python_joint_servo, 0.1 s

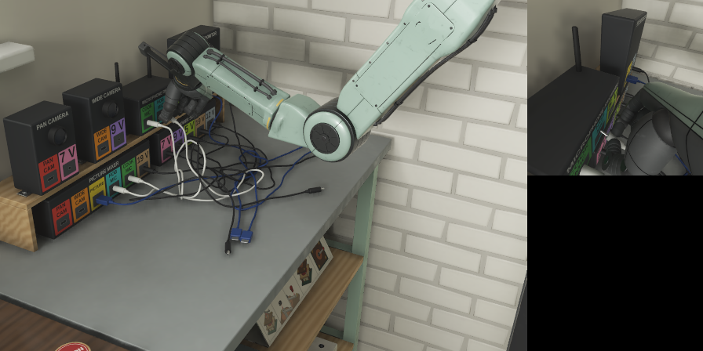R joints 6 28 82 -31 -82 89, 758 -161 123, 44 7 -89, 4 -100 -6, 0, tips 23 41 129, 25 65 132, 8 54 76, -14 52 67. Torso joints 693. Base. Camera -47 1004 707, 39 -80 -46, -90 -45 2
arm.servo_j([0.099, 0.486, 1.433, -0.532, -1.423, 1.547])
arm.gripper.move(0.000)
arm.move_thumb(0.023, 0.041, 0.129)
arm.move_index(0.025, 0.065, 0.132)
arm.move_middle(0.008, 0.054, 0.076)
arm.move_ring(-0.014, 0.052, 0.067)
torso.move(0.693)
base.move(0.000, 0.000, 0.000)

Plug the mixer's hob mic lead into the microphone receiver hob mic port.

arm.servo_j([0.099, 0.488, 1.429, -0.533, -1.423, 1.547])
arm.move_thumb(0.024, 0.049, 0.126)
arm.move_index(0.026, 0.059, 0.128)
